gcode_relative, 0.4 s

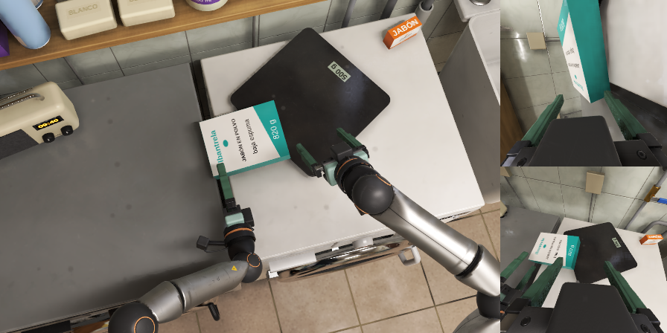R 613 -247 242, 69 11 -71, 15 -99 0, 80. L 628 -37 69, 96 1 -29, -29 -1 -96, 80. Camera 311 -18 1304, 26 -7 -96, -24 -97 0

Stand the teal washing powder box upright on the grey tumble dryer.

T2 G91 G1 X5.2 Y0.5 Z-24.6 A0.1 B0.5 C0.0 S80.0
